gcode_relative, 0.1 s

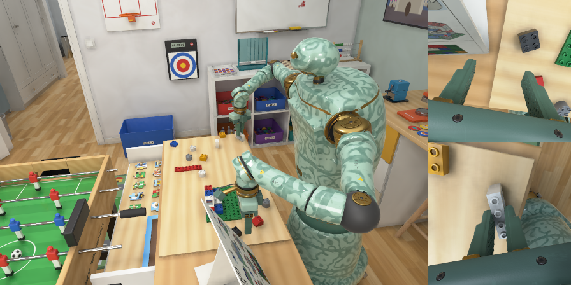R 344 -391 50, 1 -1 -100, -91 -41 -1, 15. L 459 322 112, 1 0 -100, -4 -100 0, 60. Base. Camera 603 981 780, -7 -87 -49, -99 11 -4

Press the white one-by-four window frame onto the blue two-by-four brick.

T1 G91 G1 X0.0 Y0.0 Z0.0 A0.0 B0.0 C0.0 S0.0
